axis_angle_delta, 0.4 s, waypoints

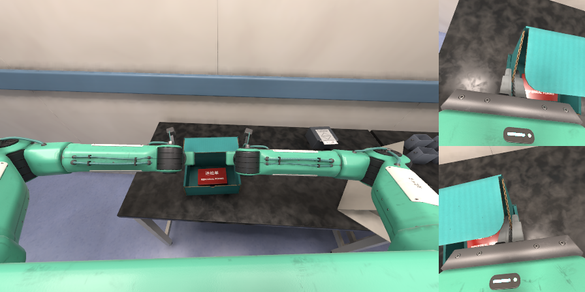R 554 -90 179, 67 0 -74, -1 -100 -1, 3. L 545 136 181, 60 1 -80, 0 -100 -1, 3. Base. Head -1 49. Camera 134 0 728, 66 -2 -75, -3 -100 0

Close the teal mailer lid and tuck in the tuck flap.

right position: -3.6 -0.4 -5.0; rotation: 0.07 -1.00 -0.02 28.1; gripper: 0.3
left position: -3.1 -1.3 -3.1; rotation: -0.05 -0.92 0.39 24.4; gripper: 0.3
base: 0.0 0.0 0.0
